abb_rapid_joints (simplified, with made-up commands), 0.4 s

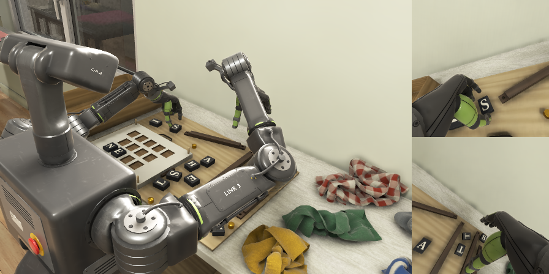R joints 92 13 -61 75 -128 97 -129, 602 -41 217, 0 0 -100, 100 0 0, 96, tips 15 -12 123, 21 106 124, 4 106 125, -13 107 122, -28 104 102. L joints 54 38 -28 79 46 -77 35, 639 311 54, 7 -28 -96, -97 -25 1, 35, tips 15 -12 124, 15 -81 125, 6 -44 74, -10 -40 67, -21 -39 60. Torso joints 300. Base. Camera -211 -552 724, 66 54 -52, 66 -75 5
T_ROB_R: MoveAbsJ [91.6,12.9,-61.2,75.2,-128.5,97.2,-129.3], v10, fine, tool0;
T_ROB_R: g_MoveTo 96.0;
T_ROB_R: Set_thumb [14.9,-12.0,123.1];
T_ROB_R: Set_index [21.1,105.6,124.2];
T_ROB_R: Set_middle [3.9,106.3,125.3];
T_ROB_R: Set_ring [-12.6,106.7,121.6];
T_ROB_R: Set_little [-28.2,104.3,102.2];
T_ROB_L: MoveAbsJ [53.7,38.3,-27.9,78.6,45.6,-76.5,35.0], v10, fine, tool0;
T_ROB_L: g_MoveTo 35.2;
T_ROB_L: Set_thumb [14.8,-12.5,124.3];
T_ROB_L: Set_index [15.3,-81.4,125.1];
T_ROB_L: Set_middle [6.5,-43.8,73.8];
T_ROB_L: Set_ring [-10.2,-39.7,66.6];
T_ROB_L: Set_little [-21.1,-39.3,59.8];
Set_torso [300.4];
Set_base [0.0,0.0,0.0];

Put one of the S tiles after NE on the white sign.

T_ROB_L: MoveAbsJ [51.4,38.1,-27.9,77.9,44.7,-73.9,35.1], v60, fine, tool0;
T_ROB_L: g_MoveTo 29.9;
T_ROB_L: Set_thumb [14.8,-18.4,124.3];
T_ROB_L: Set_index [15.3,-75.4,125.1];
T_ROB_L: Set_middle [6.5,-43.8,73.9];
T_ROB_L: Set_ring [-10.2,-39.7,66.5];
T_ROB_L: Set_little [-21.7,-39.1,59.1];
Set_base [-0.1,-0.1,0.0];
